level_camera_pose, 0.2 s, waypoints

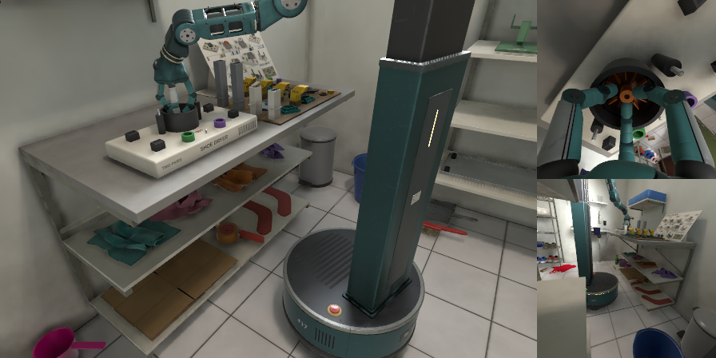R -270 309 927, 1 100 4, 93 0 -36, 23, tips 0 -24 151, 16 9 150, -14 8 149. Base. Camera 1199, -1 50 86, 100 2 0
R433577482501600504593500464023t500500500i500500500m500500500 B500500500

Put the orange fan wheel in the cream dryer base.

R433577481501600505593501464046t500498500i512507503m483510504
